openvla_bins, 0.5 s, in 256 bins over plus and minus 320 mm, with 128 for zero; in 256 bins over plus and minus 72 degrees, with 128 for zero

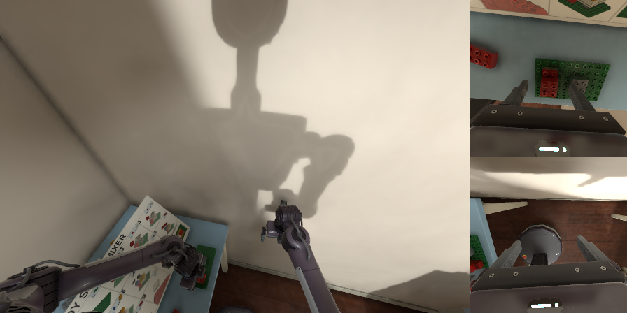R 177 351 688, 0 74 68, 99 7 -8, 110. L -161 498 681, 0 73 68, 19 -67 72, 80. Base. Camera 872, 0 -73 -68

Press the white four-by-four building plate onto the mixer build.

128 128 128 128 128 128 255 127 124 121 128 128 128 189 128 128 128
